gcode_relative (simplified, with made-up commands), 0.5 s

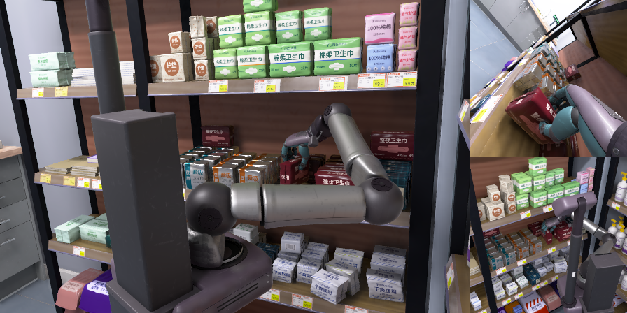R 536 166 985, 23 30 -93, -28 93 23, 28, tips 16 24 124, 21 67 125, 4 67 125, -13 63 122, -28 64 109. Base. Camera -391 -607 1330, 64 73 -25, 74 -67 -7

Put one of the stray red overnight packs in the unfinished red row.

G91 G1 X1.8 Y4.6 Z-5.0 A-1.8 B0.0 C-25.9 S12.3
M100 (index) -0.3 1.0 0.3
M100 (little) -0.1 -1.4 0.0
